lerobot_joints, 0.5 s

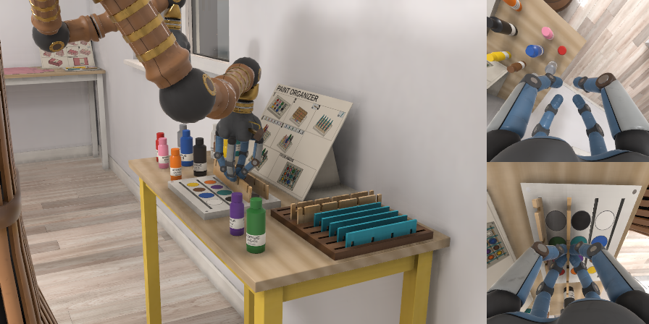R joints 12 29 -68 83 32 -94 -84, 544 98 889, -8 6 -100, -76 64 10, 7, tips 0 -13 178, 13 2 178, 1 13 178, -12 -1 178. L joints 91 46 -77 105 48 -116 -3, 486 596 1082, -11 -2 -99, -99 6 11, 37, tips 0 28 179, 28 0 179, 0 -28 179, -28 0 179. Torso joints 582. Base. Camera 21 -1302 1351, 35 90 -27, 93 -36 0
{"right_j1.pos": 11.9, "right_j2.pos": 28.8, "right_j3.pos": -67.7, "right_j4.pos": 83.4, "right_j5.pos": 32.1, "right_j6.pos": -94.5, "right_j7.pos": -84.0, "right_grip.pos": 3, "right_thumb_x.pos": 0.0, "right_thumb_y.pos": -12.9, "right_thumb_z.pos": 178.3, "right_index_x.pos": 13.3, "right_index_y.pos": 1.5, "right_index_z.pos": 178.1, "right_middle_x.pos": 1.5, "right_middle_y.pos": 13.3, "right_middle_z.pos": 178.0, "right_ring_x.pos": -12.2, "right_ring_y.pos": -1.1, "right_ring_z.pos": 177.6, "left_j1.pos": 91.3, "left_j2.pos": 45.6, "left_j3.pos": -76.7, "left_j4.pos": 104.6, "left_j5.pos": 48.4, "left_j6.pos": -115.6, "left_j7.pos": -2.7, "left_grip.pos": 19, "left_thumb_x.pos": 0.0, "left_thumb_y.pos": 28.4, "left_thumb_z.pos": 179.1, "left_index_x.pos": 28.0, "left_index_y.pos": 0.0, "left_index_z.pos": 178.9, "left_middle_x.pos": 0.0, "left_middle_y.pos": -28.0, "left_middle_z.pos": 178.9, "left_ring_x.pos": -28.1, "left_ring_y.pos": 0.0, "left_ring_z.pos": 178.9, "t1.pos": 582.2, "forward.pos": 0.0, "left.pos": 0.0, "turn_left.pos": 0.0}

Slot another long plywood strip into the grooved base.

{"right_j1.pos": 10.4, "right_j2.pos": 28.8, "right_j3.pos": -69.5, "right_j4.pos": 83.2, "right_j5.pos": 28.0, "right_j6.pos": -94.6, "right_j7.pos": -81.3, "right_grip.pos": 0, "right_thumb_x.pos": 2.0, "right_thumb_y.pos": 0.1, "right_thumb_z.pos": 170.3, "right_index_x.pos": -4.8, "right_index_y.pos": -9.5, "right_index_z.pos": 167.0, "right_middle_x.pos": -4.0, "right_middle_y.pos": -3.7, "right_middle_z.pos": 167.9, "right_ring_x.pos": 0.9, "right_ring_y.pos": 8.4, "right_ring_z.pos": 169.5, "left_j1.pos": 91.2, "left_j2.pos": 45.6, "left_j3.pos": -76.7, "left_j4.pos": 104.6, "left_j5.pos": 48.4, "left_j6.pos": -115.6, "left_j7.pos": -2.7, "left_grip.pos": 19, "left_thumb_x.pos": 0.0, "left_thumb_y.pos": 28.2, "left_thumb_z.pos": 179.3, "left_index_x.pos": 28.3, "left_index_y.pos": 0.0, "left_index_z.pos": 179.1, "left_middle_x.pos": 0.0, "left_middle_y.pos": -28.3, "left_middle_z.pos": 179.1, "left_ring_x.pos": -28.4, "left_ring_y.pos": 0.0, "left_ring_z.pos": 179.1, "t1.pos": 582.2, "forward.pos": 0.0, "left.pos": 0.1, "turn_left.pos": 0.0}
